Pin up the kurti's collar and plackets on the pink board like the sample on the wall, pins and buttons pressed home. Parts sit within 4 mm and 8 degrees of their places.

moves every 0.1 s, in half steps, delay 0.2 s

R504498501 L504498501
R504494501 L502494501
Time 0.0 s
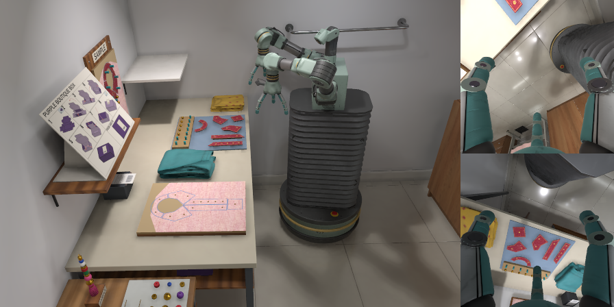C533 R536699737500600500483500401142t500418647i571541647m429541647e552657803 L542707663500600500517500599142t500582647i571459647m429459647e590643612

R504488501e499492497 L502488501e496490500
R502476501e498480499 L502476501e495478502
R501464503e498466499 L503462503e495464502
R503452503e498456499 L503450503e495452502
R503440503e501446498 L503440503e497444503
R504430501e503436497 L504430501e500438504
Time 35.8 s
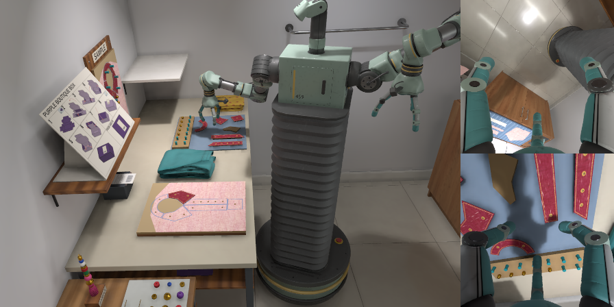C533 R462743711500600499439499420080t500452647i542524647m459524647e528702698 L635648519500600500406500533142t500582647i571459647m429459647e694585558

R535548640502460500500e465512487
R530548618502464500500e466500499
R521544589502472500500e472494502
R513542561
R505530536
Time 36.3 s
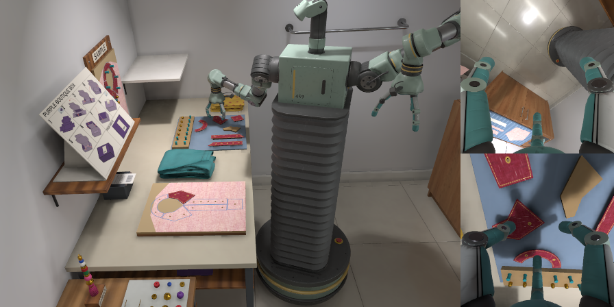C533 R470752738501600499462499408080t500452647i542524647m459524647e523704695 L635648520500600500406500533142t500582647i571459647m429459647e694585558

hold
hold
hold
hold
hold
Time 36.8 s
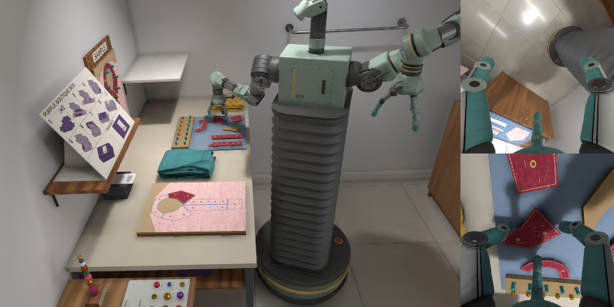C533 R470756743501600500465500406080t500452647i542524647m459524647e521704696 L635648520500600500406500533142t500582647i571459647m429459647e694585558

hold
hold
R498500498
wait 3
R500514498
R500530498500498502500
R500538498
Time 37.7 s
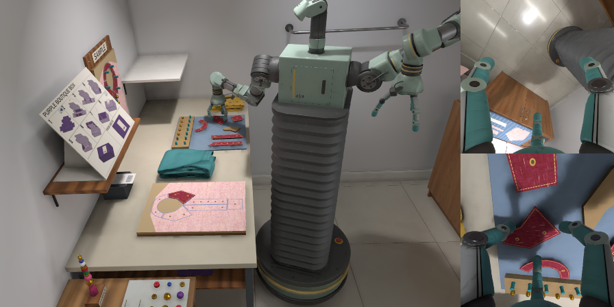C533 R470756742501600500465500406080t500452647i542524647m459524647e521704695 L635648520500600500406500533142t500582647i571459647m429459647e694585558

R500534500t500504500i496498500m504498500
R500522500500500500500t500505500m504497500
Rt500505500i496497500m504497500
Rt500505500i496497500m504497500
Rt500502500i497498500m503499500
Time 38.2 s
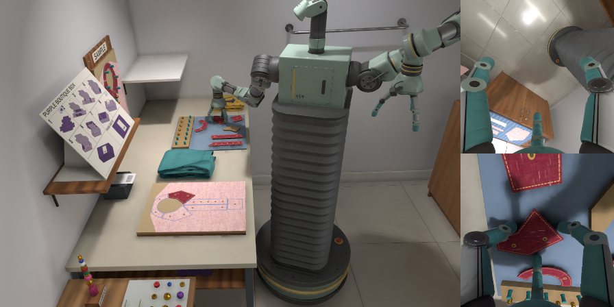C533 R470762742500600500466500406073t500456647i539522647m461522647e520705694 L635648520500600500406500533142t500582647i571459647m429459647e694585558

Rt500504499i495497499m505497499
Rt500502500i498499500m502499500
Rt500504499i496498499m504498499
R500496500
R500488500i496498499m505497499
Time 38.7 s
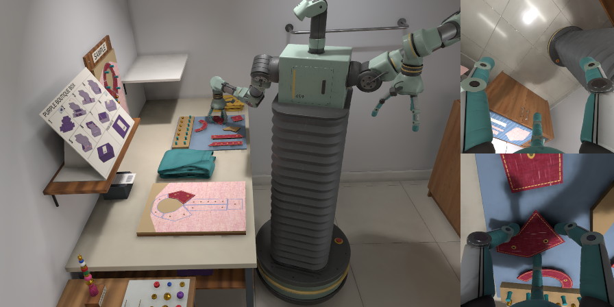C533 R470763742500600500466500406065t500459646i535520646m465521646e520705694 L635648520500600500406500533142t500582647i571459647m429459647e694585558

R500480502
R500480502t500503500
hold
R500494500
hold
hold
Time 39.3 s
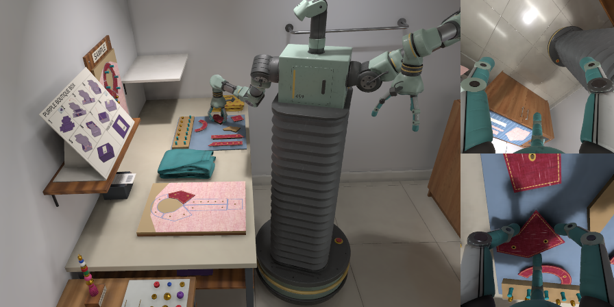C533 R470760742500600500466500406065t500459647i535520646m465520646e521704695 L635648520500600500406500533142t500582647i571459647m429459647e694585558

R499482492
R497466482e504506496
R491450459500494500500e509512489
R484442431500488500500
R476440398500480500500
R470440372500476500500e541492511
